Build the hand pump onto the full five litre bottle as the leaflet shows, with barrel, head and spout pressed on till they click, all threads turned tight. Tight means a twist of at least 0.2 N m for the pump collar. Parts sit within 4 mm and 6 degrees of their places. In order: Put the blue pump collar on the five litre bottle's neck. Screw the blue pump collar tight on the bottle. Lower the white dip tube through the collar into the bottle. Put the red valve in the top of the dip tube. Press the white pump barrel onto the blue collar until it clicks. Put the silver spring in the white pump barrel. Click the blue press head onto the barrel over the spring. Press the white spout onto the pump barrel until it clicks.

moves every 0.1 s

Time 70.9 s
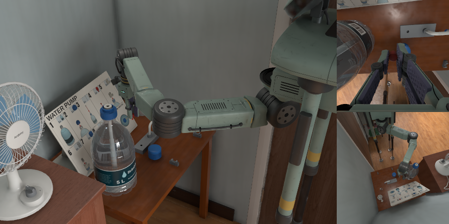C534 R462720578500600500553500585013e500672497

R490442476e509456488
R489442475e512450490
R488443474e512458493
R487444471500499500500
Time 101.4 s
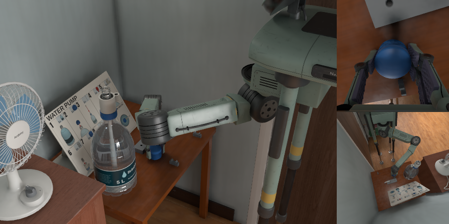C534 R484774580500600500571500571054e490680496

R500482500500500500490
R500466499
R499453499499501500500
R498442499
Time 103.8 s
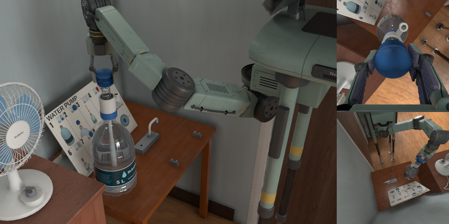C534 R447662542500600501600500508053e504640484

hold
hold
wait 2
R500506499
R500512499e503500495
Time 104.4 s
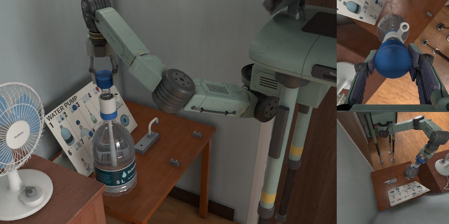C534 R447663542500600501600500508053e504641483

R500517500e505496494
R501518500e504499494
R500518500
R500516500
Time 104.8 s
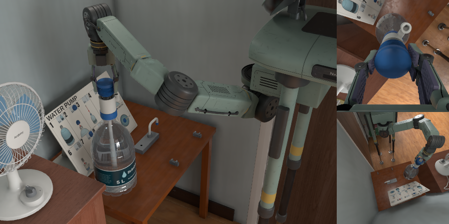C534 R447671541500600501600500508053e506642480

R500514500
R500514500
R500513500
R500516500500500499500
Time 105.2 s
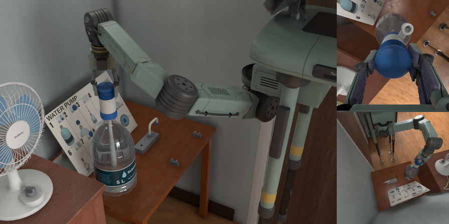C534 R447674541499600501600501508053e506643479

R499517500
hold
hold
R499512500
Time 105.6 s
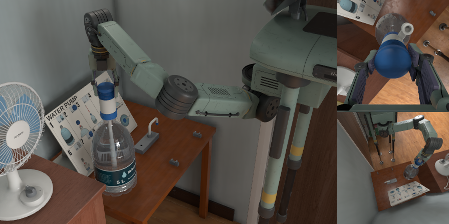C534 R447674541499600501600500508053e506644479

R499508500
R499503500
R500499500
R500498500
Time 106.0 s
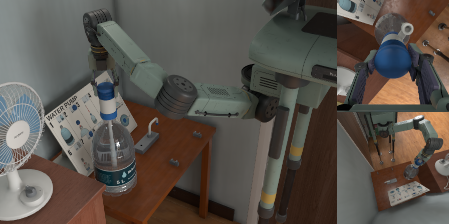C534 R447674541500600500600500508053e506644480

R500498500500500500500
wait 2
R500500500500500500517
R500501500
hold
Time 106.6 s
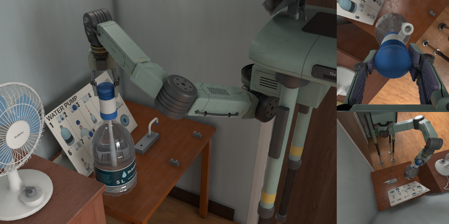C534 R447674541500600500600500508058e506643480

hold
hold
hold
R500493500
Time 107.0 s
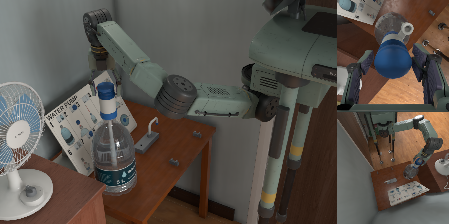C534 R447675541500600500600500508071e506643480

R500484500
R501473502
R503467507500501500466
R510472522500503500500
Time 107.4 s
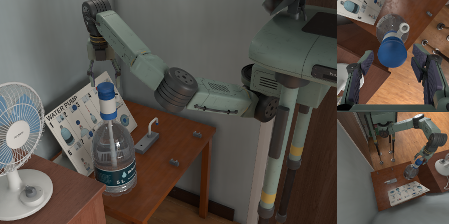C534 R448664543500600500600500508070e506638483

R517483536499506500500
R521500546499508500500
R522516548499509500500
R522532546500510500500
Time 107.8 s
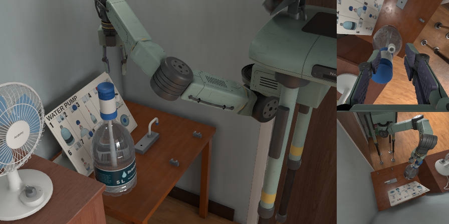C534 R455663561500600499600500497040e502636492

R521543543500510500500
R519550540500510500500
R518553538500510500500
R516553534500509500500
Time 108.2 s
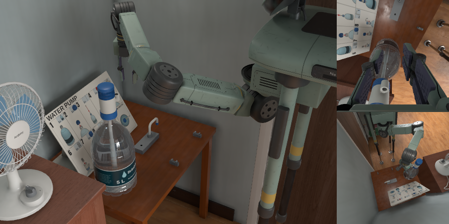C534 R464684579500600498598500482036e496644498

R515554532500509500500
R515555531500509500500
R515556531501509500500
R514557531501509500500
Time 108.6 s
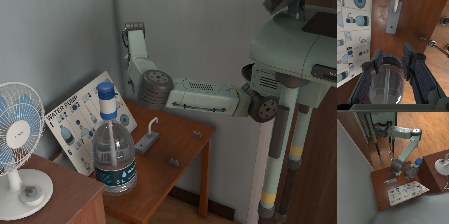C534 R470708592499600497595500469036e490654506

R514557530500509500500
R513556528500509500500
R513558527500508501500
R510554522500506501500
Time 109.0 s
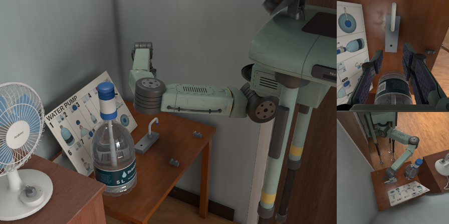C534 R476733605499600497590499457036e485666517

R508549518501505500500
R505535511501504500500
R502522505
R500510501
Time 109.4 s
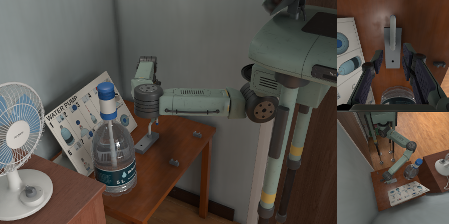C534 R478749611499600497587500451036e484674523

R500503500
hold
hold
hold
R500507500
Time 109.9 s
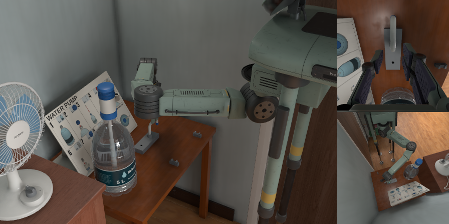C534 R478750611499600497587500451036e484675523

R500516500
R500525500
R500531500500500500463
R500527500
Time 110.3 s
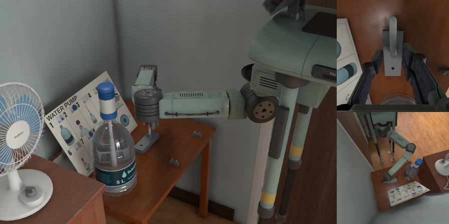C534 R478760611499600497587500451036e484680524

R500520500
R500510500
hold
hold
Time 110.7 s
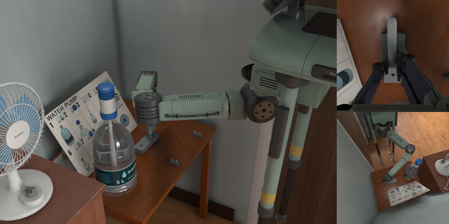C534 R478765611499600497587500451010e484682525

hold
hold
R500492500
R500482500
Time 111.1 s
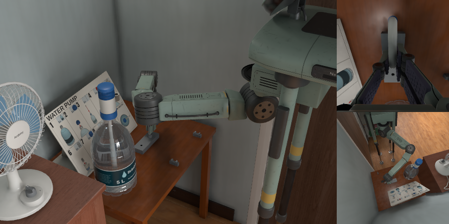C534 R478764611499600497587500451009e484682524

R499467498
R497453493
R493444484e502473480
R490441478e504472474
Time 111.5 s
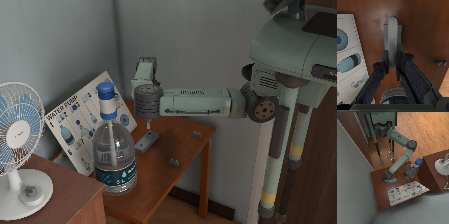C534 R477745607498600498587501451009e484672519

R488440474e506472472
R487440472500500499500
R486440470
R487441470
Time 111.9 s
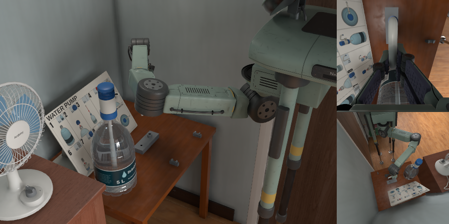C534 R472719595499600498587500451009e488660507

R487441470500501500500
R486441469
R485442469500500499500
R485442469500500499500
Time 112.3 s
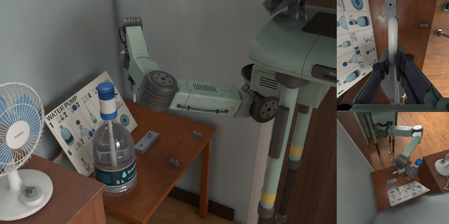C534 R466693582499600499587501451009e494649498

R485442467
R485445467500500500500
R484449466
R484455465500500499500
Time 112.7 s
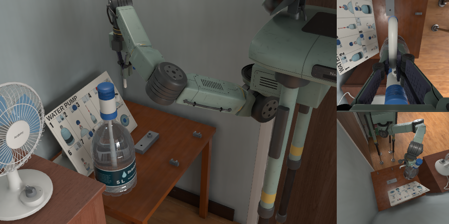C534 R460669568499600500587501450009e500640493

R485474466
R486493469500500500500
R490508479
R494513489
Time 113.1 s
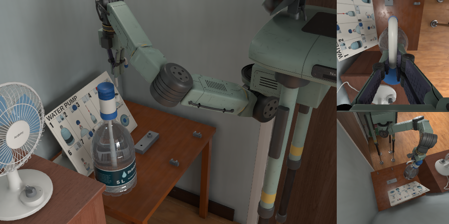C534 R455664555500600501587501450009e503639487

R498510497
hold
hold
R500500500
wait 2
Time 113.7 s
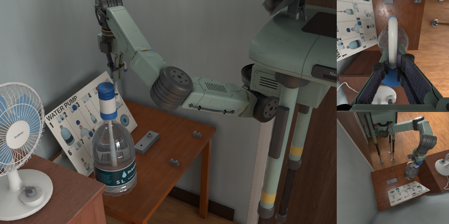C534 R454666554500600500587500450009e503641486

R500506500
R500513500500499500500
R500517499
R500517500
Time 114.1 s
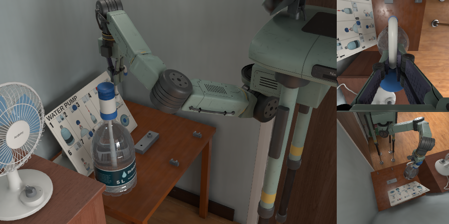C534 R454671554500600500587500451009e503643485

R499515500
R499513499
R499512498
R498514498
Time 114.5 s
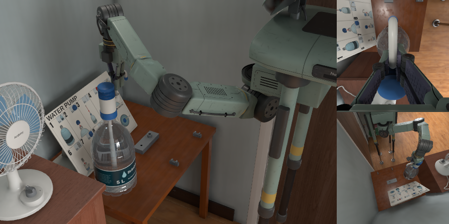C534 R454675554499600500587501451009e502645484

R498515498
hold
hold
R498510499
